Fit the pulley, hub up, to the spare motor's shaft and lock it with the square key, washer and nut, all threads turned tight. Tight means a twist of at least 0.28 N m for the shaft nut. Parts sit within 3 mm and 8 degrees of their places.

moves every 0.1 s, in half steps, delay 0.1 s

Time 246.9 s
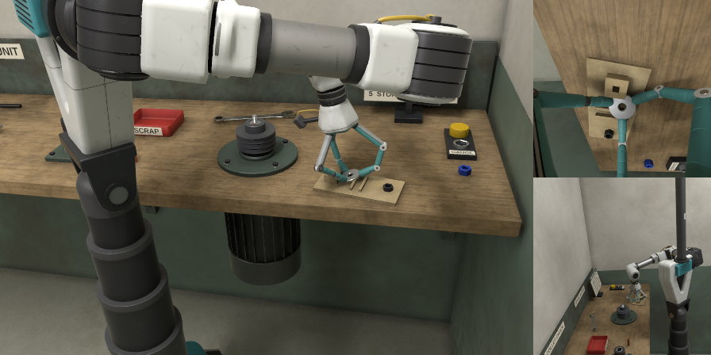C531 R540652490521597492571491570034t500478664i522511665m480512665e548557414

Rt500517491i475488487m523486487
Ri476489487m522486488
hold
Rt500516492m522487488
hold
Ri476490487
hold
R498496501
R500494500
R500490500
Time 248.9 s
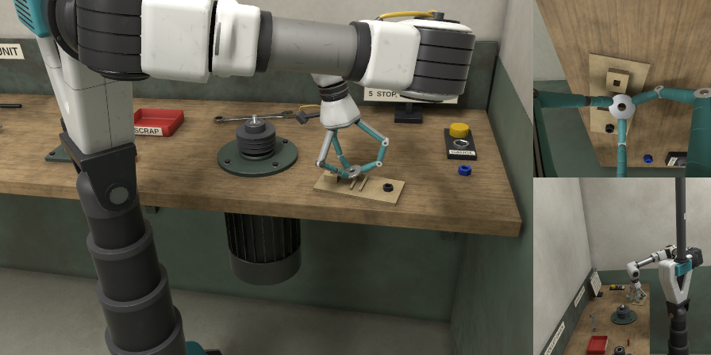C531 R541650490521597492571491570034t500477664i521512665m480512665e549556414

hold
R496492500
R496482500
R492464502503498501500i477492488m521489490
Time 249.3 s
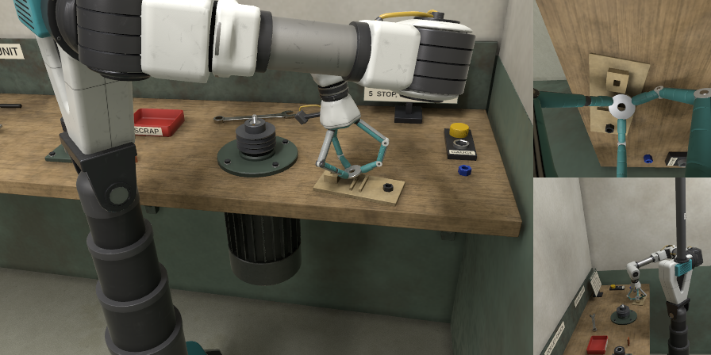C531 R541649490521597492571491570034t500477665i521512665m479511665e549555414

R488448507506496503500
R478434513512494505500
R467428519517492506500t500514493i478492488m520489490
R454430525520490507500
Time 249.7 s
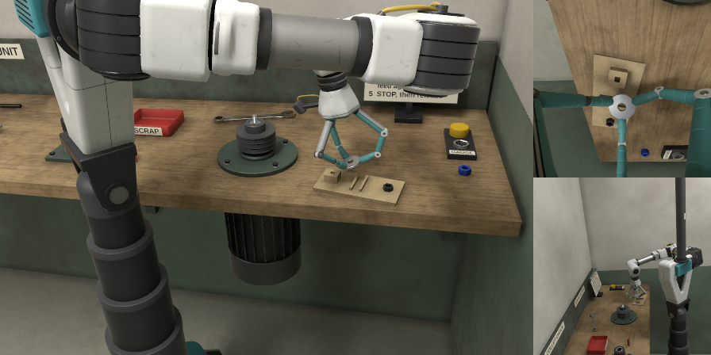C531 R538641491520598496569489571034t500478665i521513665m479512666e550551410

R448434530521490508500
R443438533519488509500i479492489
R441442537518488508500
R437448539515488505500
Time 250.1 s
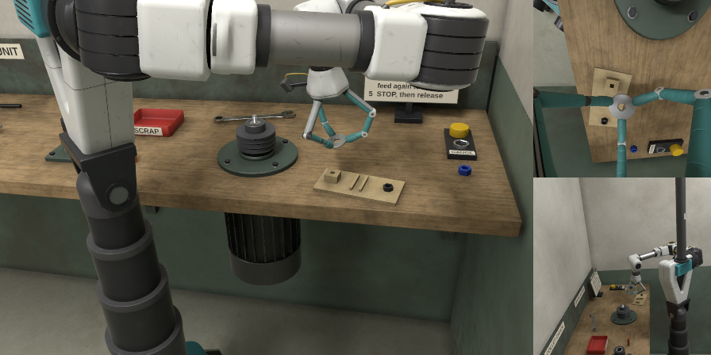C531 R530630497515598509565483574034t500477665i520513665m479512666e550549408

R434452541512488505500
R433456544507486505500
R431460545505486504500
R430462546502486503500
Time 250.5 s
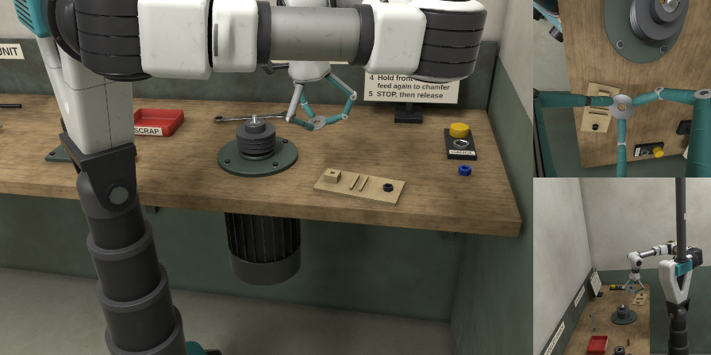C531 R521623504512598516561480577034t500477665i520513665m479512666e550547412

R426466548501488502500
R427470550499488503500
R425476551496486505500i479491489m521490490
R426482552490486506500
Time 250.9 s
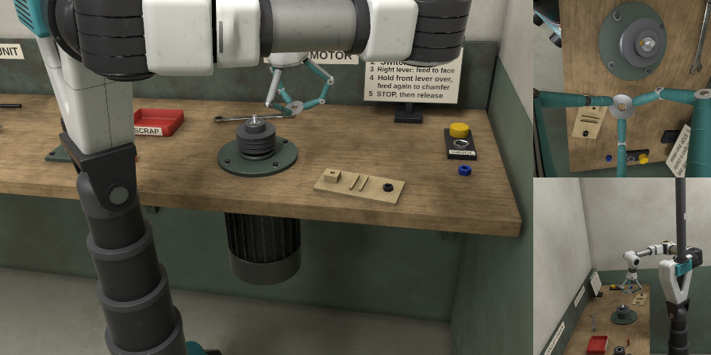C531 R509618511509598518555480581034t500477665i520513665m479512666e549546424

R426488552484486509500
R427498554477486511500
R429512553471486514500
R439528547470488515500
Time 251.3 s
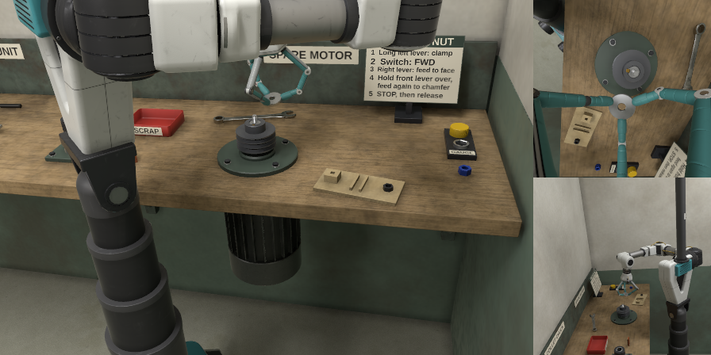C531 R497616520503599510549489586034t500477665i520513665m479512666e544545440

R449540539473492513500
R467542526480494509500
R479540515489496504500
R491530508
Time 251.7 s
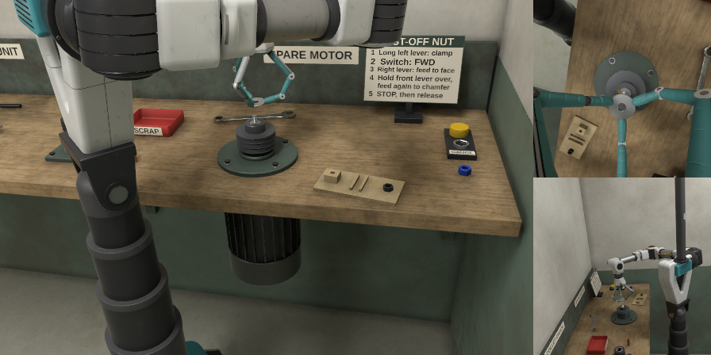C531 R487622526495600494544508589034t500478665i520513665m479512666e537549454

R495524503
R497516499500500500500
R497510499
hold
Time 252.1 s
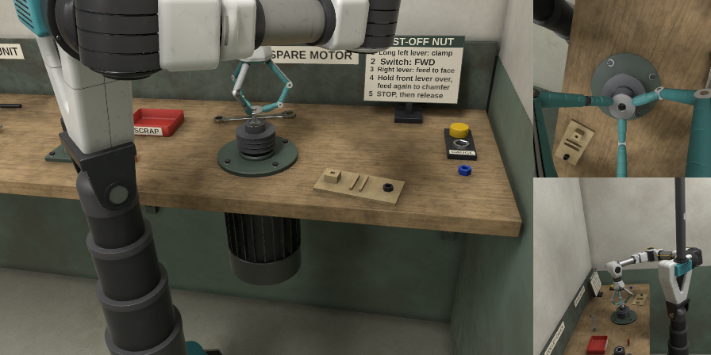C531 R486627527494599492543510590034t500478665i520513665m479512666e536552456

hold
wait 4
R497500499
R498502501
R498504501
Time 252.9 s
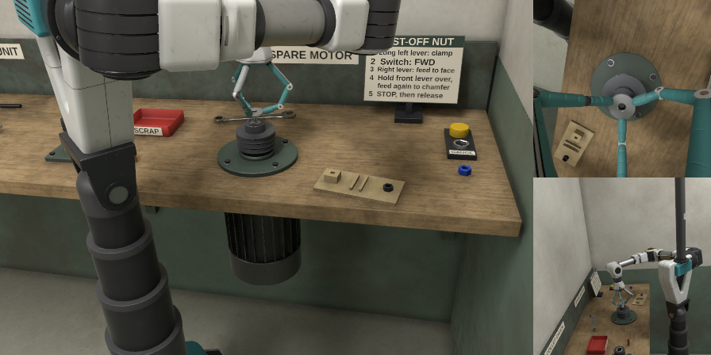C531 R486627527494599492543510590034t500478665i520513665m479512666e535552456

R498506501
R496508500m521491489
R496510500
R496512500
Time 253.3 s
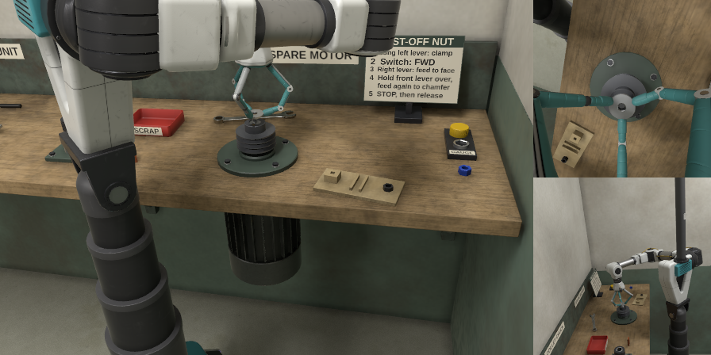C531 R486629527494599491543510590034t500478665i520513665m480512666e535553456

R498514501
R498516501
R498514501
R498510501
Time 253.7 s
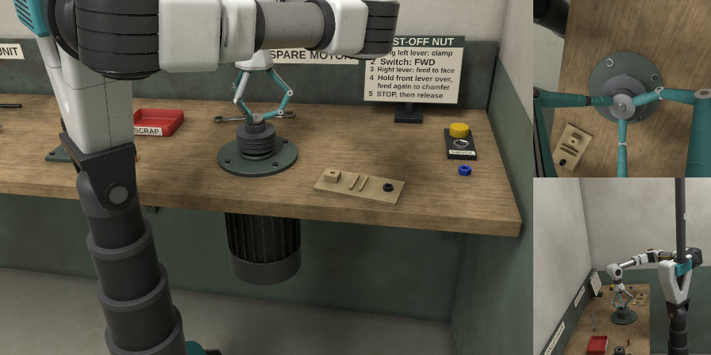C531 R486631527494599491543510590034t500478665i520513665m480512666e535554456

hold
hold
hold
Rt500507497i489495496m511495496
Rt500501500i499500501m501500501
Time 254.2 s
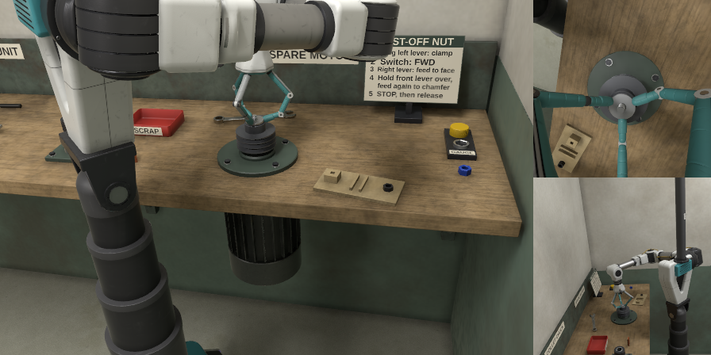C531 R486632527494599492543510590034t500478665i520513665m480512665e535555456

Rt500499500i500501500m500500501
R497500499t500498499i500501499m499501500
Rt500498500i501501499m498501500
Rt500497500i502501500
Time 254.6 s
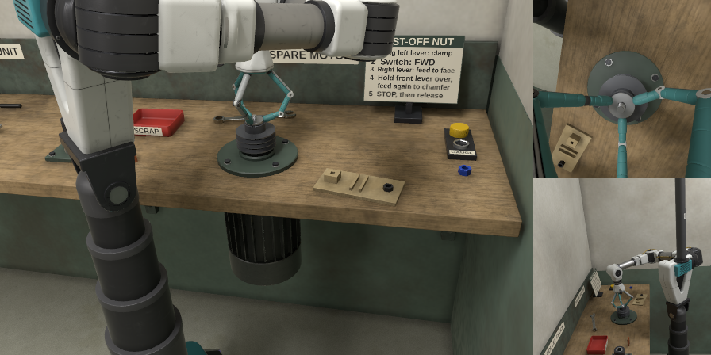C531 R486632527494599492543510590037t500476665i522514666m479513666e535555456

Rm497502500
Rt500498500m496502501
hold
hold
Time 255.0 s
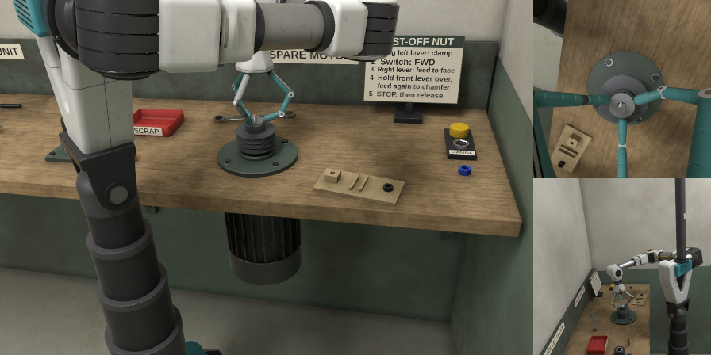C531 R486632526494599492543510590042t500473665i524515666m477514665e535555456

Rm501500500
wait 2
R497488502i500501500
R497476502
R498450501i501500500m499500500
R501432497502502499500t500500502i500498502m501498501
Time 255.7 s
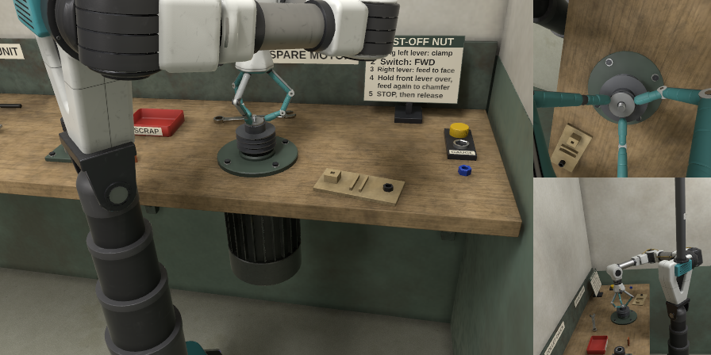C531 R486631527494599491543510590043t500473665i524515666m476515666e535554456

R512420486515508494500t500502502i498497502m503497501
R530420468527516487500t500503502i497498501
R558438445543530479500t500504500i496498500m504498500
R581458425553540476500t500502499i497499499m503499499
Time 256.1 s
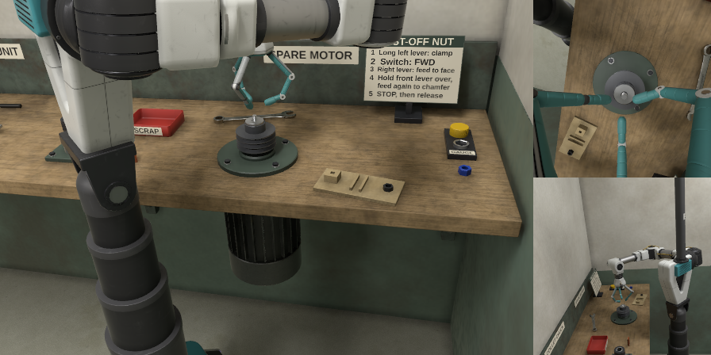C531 R489620525497600498547503588038t500474667i522513667m478512667e539548451

R598484415551548480500t500509495i490494495m510494495
R604500413540552486500t500501500i498499500m502499500
R608514416525552492500t500506498i493496498m506496498
R609522420514552496500t500497503i504502503m496503503
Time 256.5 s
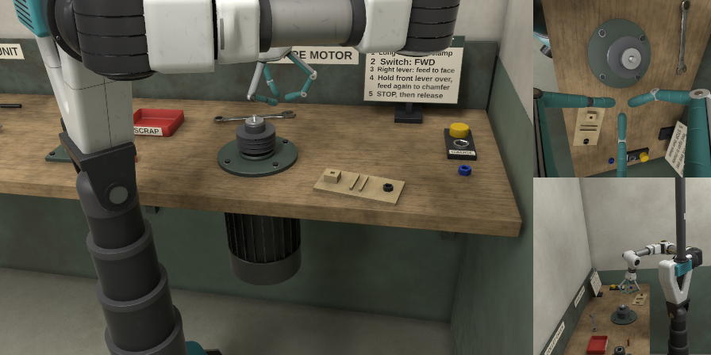C531 R505615514512596526566473570022t500481665i515509665m486508664e549545424

R610528422509552499500
R610532422505552501500
R611538424503552505500
R611540424497550511500m499500500
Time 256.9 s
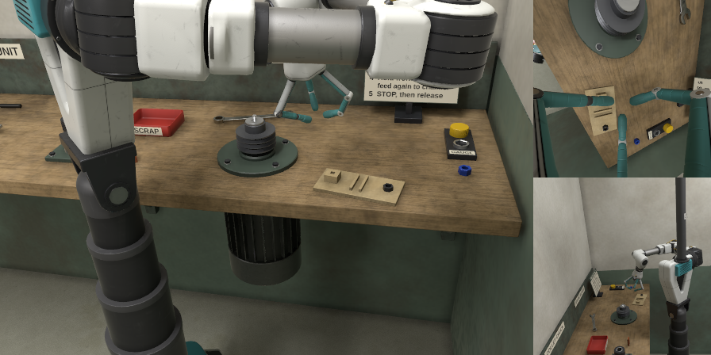C531 R525619500521594528583468545030t500478667i518511667m482511667e550547402

R611548428488550519500
R608552432479548528500
R598558442474542534500
R586558452473536537500
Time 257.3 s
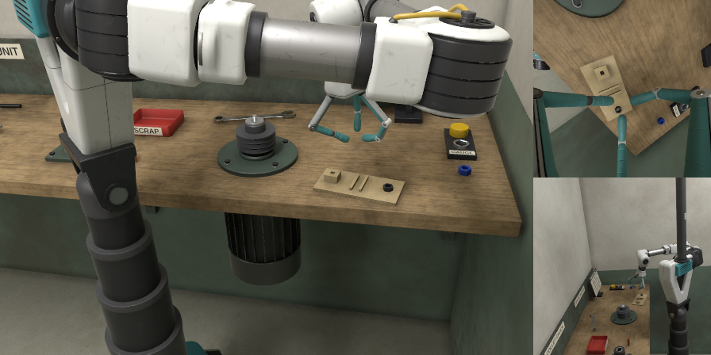C531 R546629486516598515597481517030t500478668i519511668m481511667e548551388

R561554466478526529500
R536546479484518521500
R517534490490508511500
R504524495
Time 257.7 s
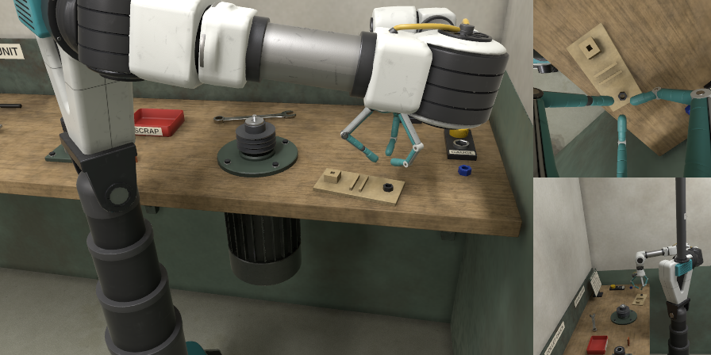C531 R555638479501600501600499503030t500478668i519511668m481511667e548554391

R500514500
R498508501
hold
hold
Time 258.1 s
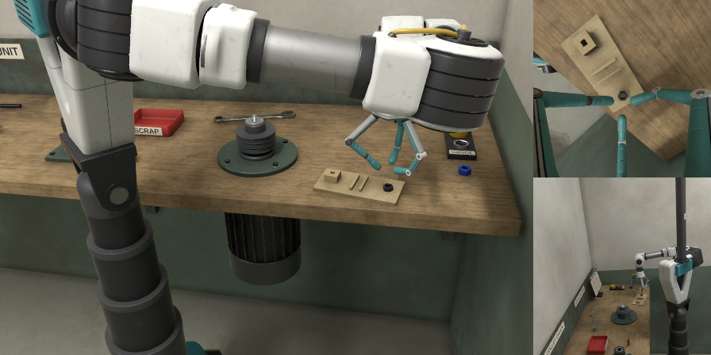C531 R556641478499600500600501503030t500478668i519511668m481511667e548555391

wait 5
R496496500
hold
hold
hold
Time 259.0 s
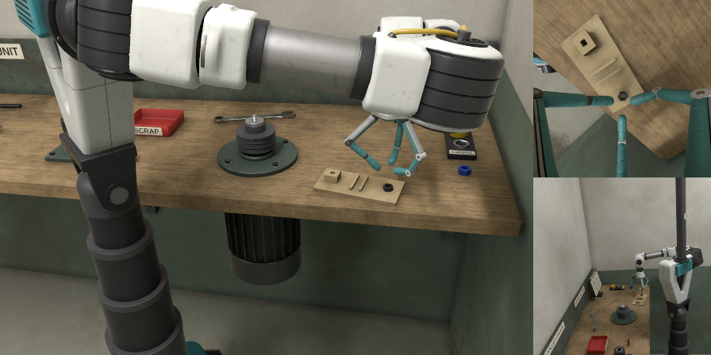C531 R556641478500600500600500503030t500478668i519511668m481511667e548555391

R498506501
R498514501500498500500
R499530498500496500500
R499538498500494500500
R499542498500494500500
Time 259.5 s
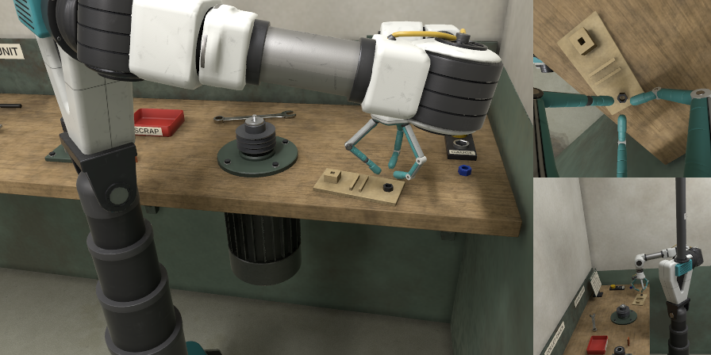C531 R556644478500600500600500504030t500478668i519511668m481511667e548556391

R500540500
R497534499
R497530499
R497520499
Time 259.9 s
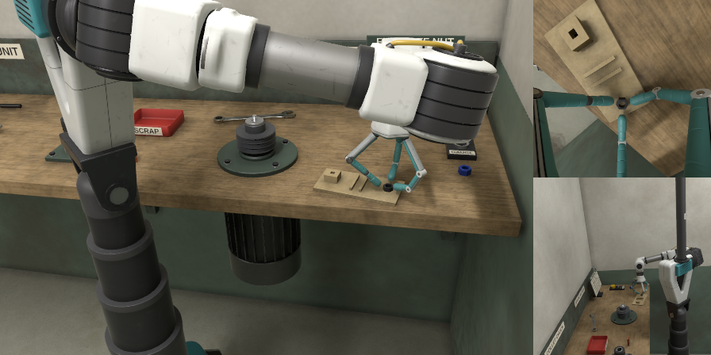C531 R556651478499600500600501506030t500478668i519511668m481511667e547559392

R498514501
hold
hold
hold
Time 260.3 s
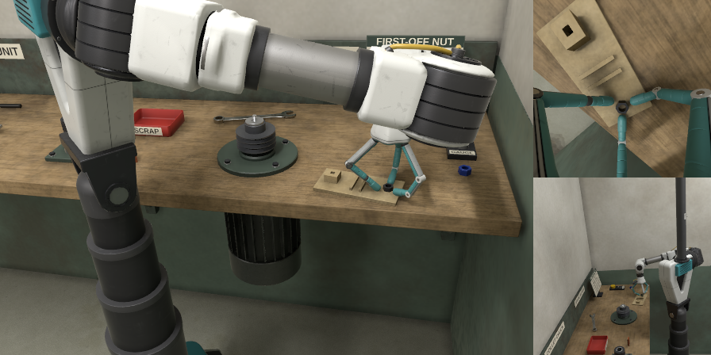C531 R556653478499600500600501506030t500479667i519511668m481511667e547560392

Rt500505500i495497500m505497500
Rt500510500i491495500m509495500
Rt500502499i497498498m503498498
Rt500504498i494497497m506497497
Rt500505497i493496496m507496496
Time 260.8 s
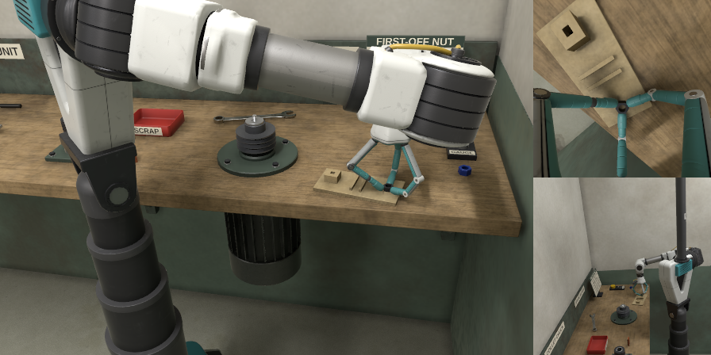C531 R556654478499600500600501506018t500484666i513507667m487508666e547560392

hold
hold
hold
R496490500502498499500
R494482501
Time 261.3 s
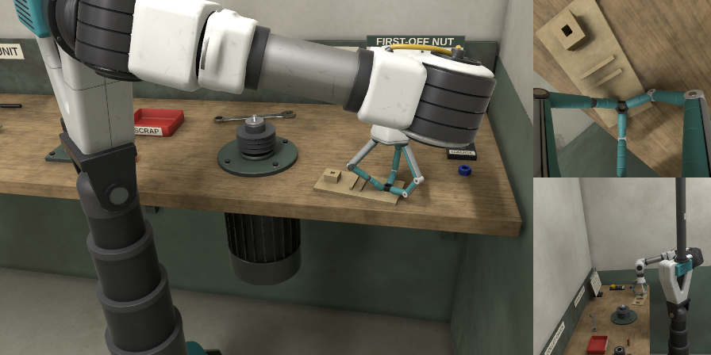C531 R556654478499600500600501506015t500486666i512507666m488507666e547561392

R485460506507492491500
R470440515511484484500e504468479
R446422530519468473500
R420416542523452464500
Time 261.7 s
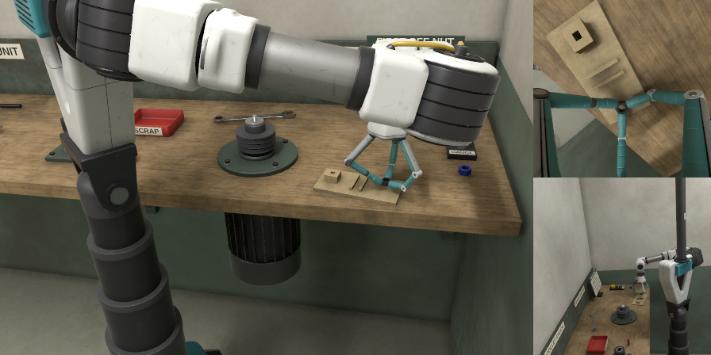C531 R554647480505600504599495512015t500486666i512507666m488507666e547556389

R402420555524440458500
R390428565521432460500
R385438572514428469500
R384444575506424475500
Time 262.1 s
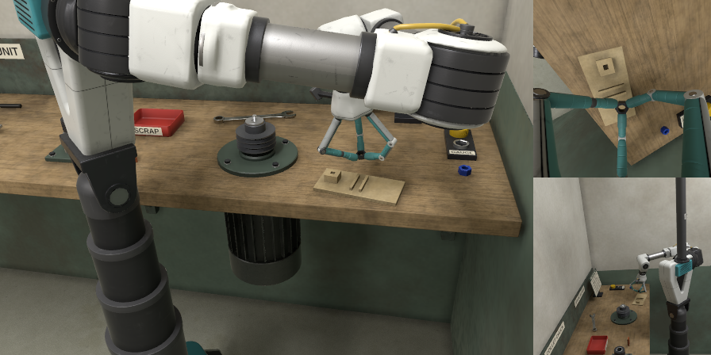C531 R542636488522596520588472538015t500486666i512507666m488507666e548552389

R385452577498424480500
R384456579491422484500
R383462580487422486500
R382466583484422489500
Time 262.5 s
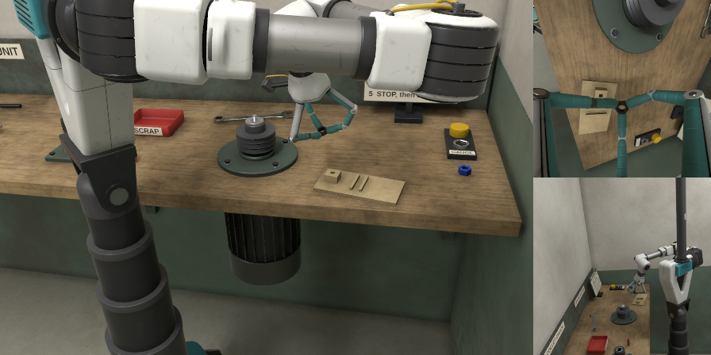C531 R520626504522592532555462575015t500486666i512507666m488507666e550548409

R383472585476420495500
R384478587468420500500
R393490586457424506500
R403500580452432509500
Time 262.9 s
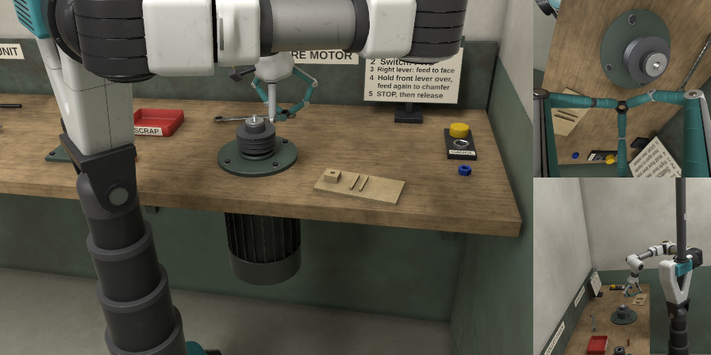C531 R503622516512595527519471594015t500486666i512507666m488507666e548545427

R424512563456446512500
R443518545467462510500
R468522524481478507500
R484520509
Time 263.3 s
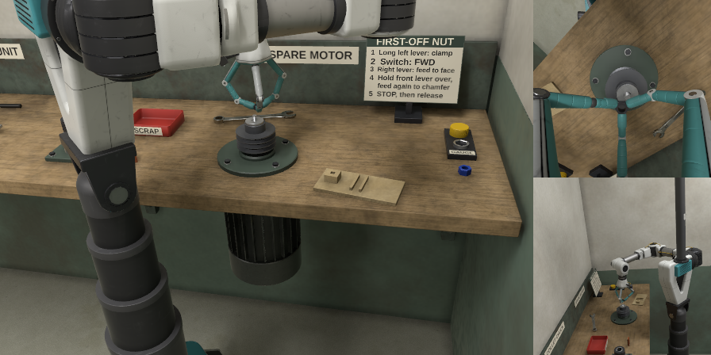C531 R488624526501600504486496599015t500486666i512507666m488507666e539545451

R495516503497496499500
R498510501
hold
hold
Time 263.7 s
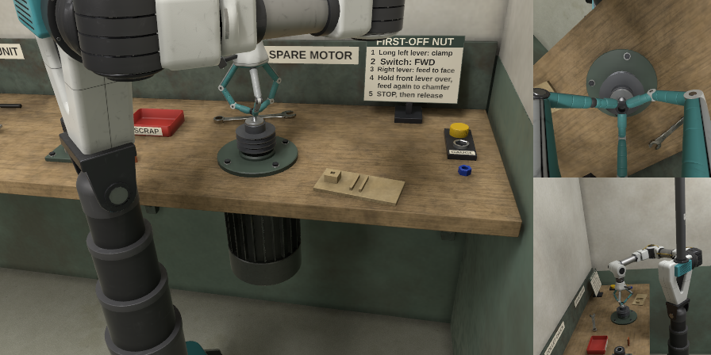C531 R487627527500600500481500598015t500486666i512507666m488507666e537547455

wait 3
R496500500
hold
R496502500
R497504499
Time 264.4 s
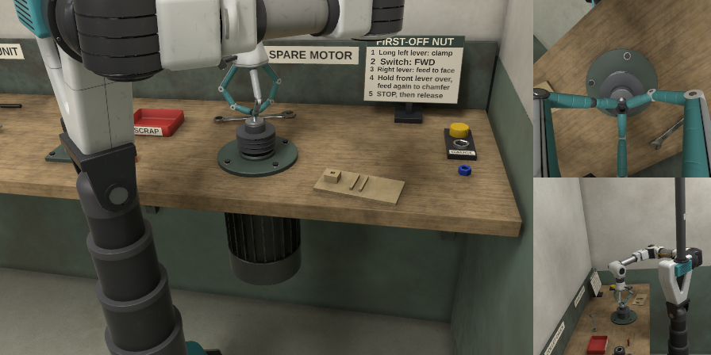C531 R487628527500600500481500598015t500486666i512507666m488507666e537547455

R497506499
R497508499
R496508500
R497506502498508501500
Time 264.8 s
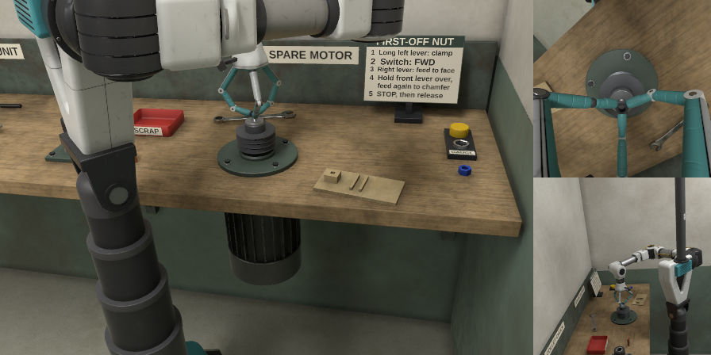C531 R487629527500600500481500598015t500486666i512507666m488507666e537547455

R497502502498548501500
R498502501500594500500
R498502501500632500500
R498502501500646500500
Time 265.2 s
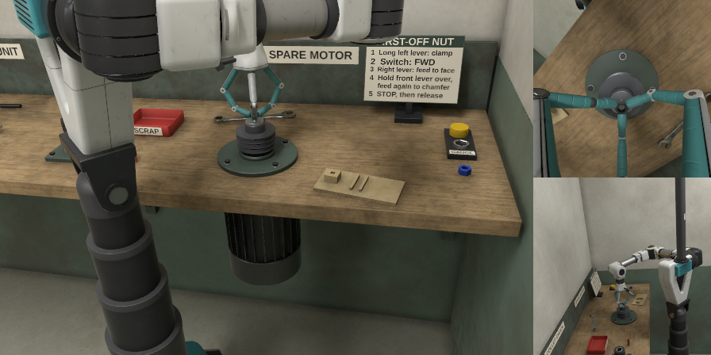C531 R487629527500600500503500600015t500486666i512506666m488507666e537548455

R497502502500650500500
R497502502500650500500
R497502502500650500500
R498502501500652500500
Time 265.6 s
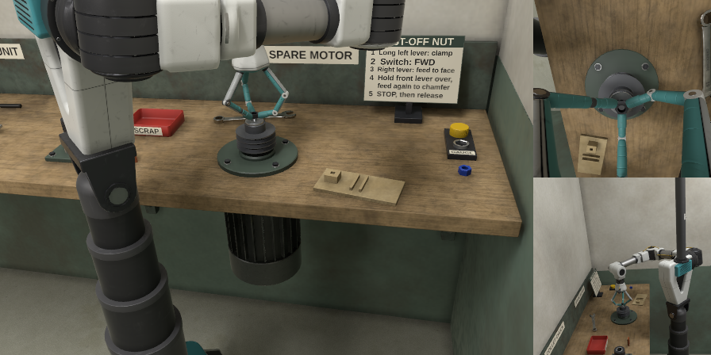C531 R487629527499600500583500555015t500486666i512506666m488507666e537551454

R498502501500652500500
R498502501500652500500
R497502502500650500500
R497502502500650500500
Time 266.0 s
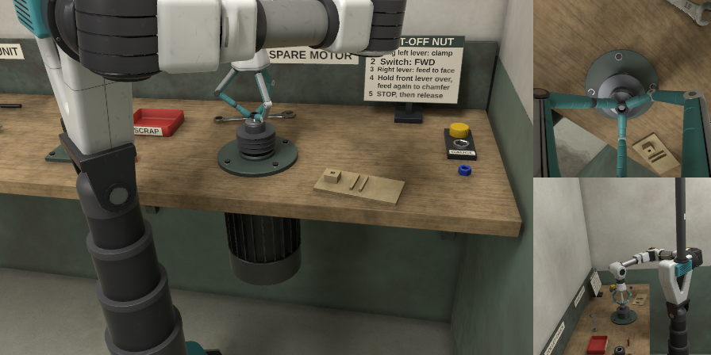C531 R487630527500600501596501472015t500486666i512506666m488507666e537554453

R497502502500650500500
R498502501500650500500t500503499i494497497m507497497
R498502501500652500500
R498502501500652500500
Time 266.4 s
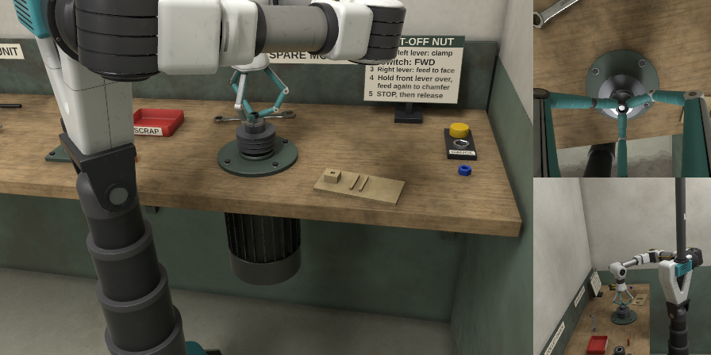C531 R487630527500600501542501409015t500486666i512507666m488507666e537557453

R497502502500652500500
R497502502500650500500
R498502501498650501500
R498502501500650500500
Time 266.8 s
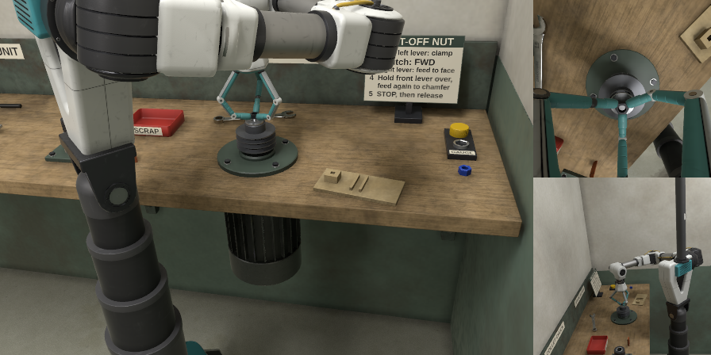C531 R487630527500600501467501406015t500486666i512507666m488508666e536559453

R498502501500652500500
R497502502500652500500
R497502502500652500500
R497502502498650501500
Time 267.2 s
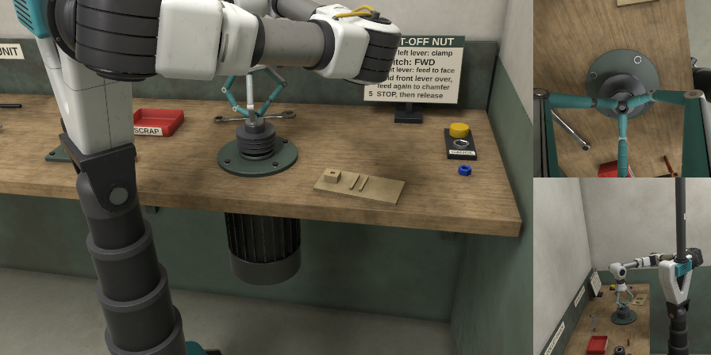C531 R487630527501600501407501464015t500486666i512507666m488508666e535564453

R497502502498650501500i492498496
R498502501500642500500
R497502499500604500500
hold
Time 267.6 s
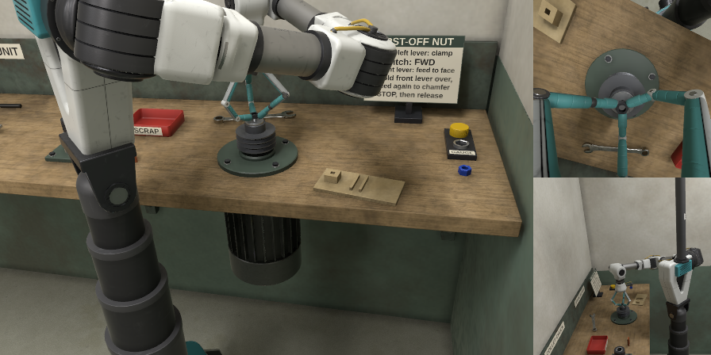C531 R487630527500600500412500547015t500486666i512507666m489507666e533569453

hold
hold
hold
Ri495498498m505497498
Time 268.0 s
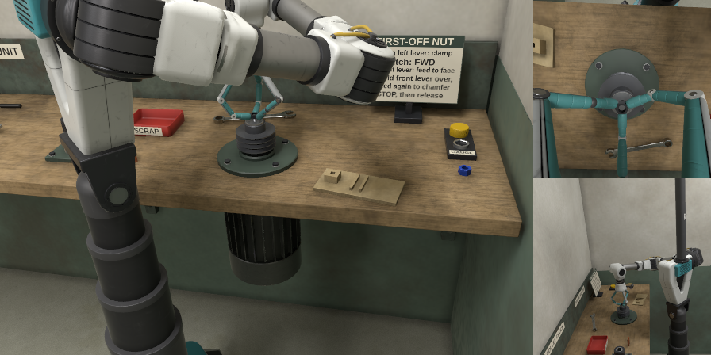C531 R487630527500600500425500567015t500486666i512507666m488507666e532571452

R498500501499498498500t500501500i498499500m502499500
R498500501499496498500t500499500i501500500m499500500
R497502502499486498500t500498500i501501500m499501500
R497502502500446500500t500498500i501501500m498501500
R497500499500402500500t500498500i502501500m498501500
R497498499500368500500t500498500i502501500m498501500
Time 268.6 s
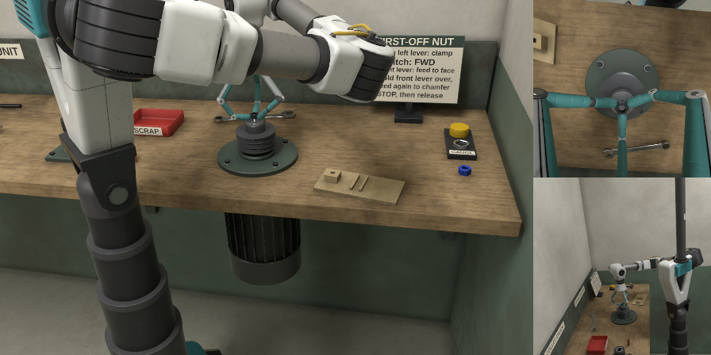C531 R486630527501600500420501559019t500484666i513508666m487508666e532570453

R497496499500354500500
R498496501499350498500
R498496501500350500500i501501500m499501500
R498498501500350500500t500499501i501501501m498501501
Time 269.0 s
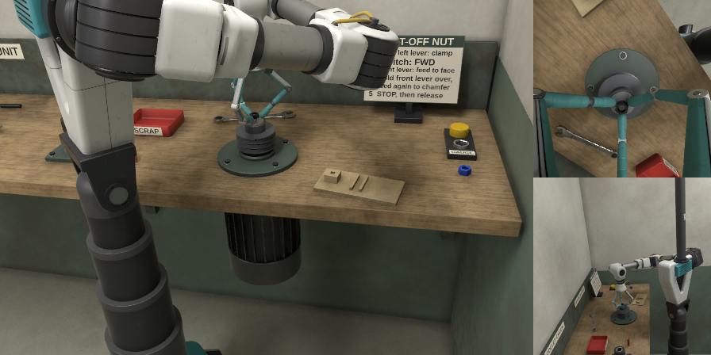C531 R486630527501600500401501484023t500482666i515509666m485509666e534565453

R497498499500350500500i501501501
R497498499499350498500i501501501
R496498500499348498500
R497496502500348500500i501500500
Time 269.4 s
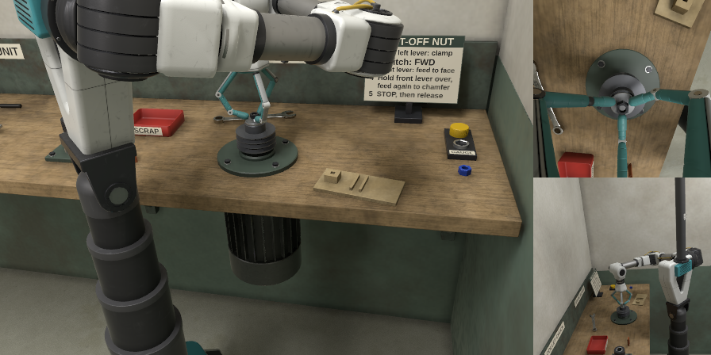C531 R487630527500600501448501414026t500481667i516510667m483510667e536560453

R498498501500348500500
R498496501500350500500
R497498499500350500500
R497498499500350500500
